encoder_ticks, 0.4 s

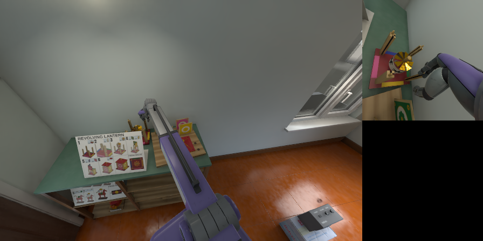R joints 8 94 207 16 -60 -44, 835 -54 213, 7 -16 -98, 87 49 -1, 30, tips 15 21 122, 24 65 123, 6 66 123, -9 31 78, -18 32 70. Torso joints 670. Base. Camera 28 124 860, 64 -42 -65, -55 -84 0
2134,3115,207,2235,1369,1546,30,15,21,122,24,65,123,6,66,123,-9,31,78,-18,32,70,670,0,0,2048

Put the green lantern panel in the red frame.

2172,3116,200,2214,1364,1719,19,15,30,121,24,61,122,6,61,122,-9,32,78,-17,32,70,670,0,0,2048
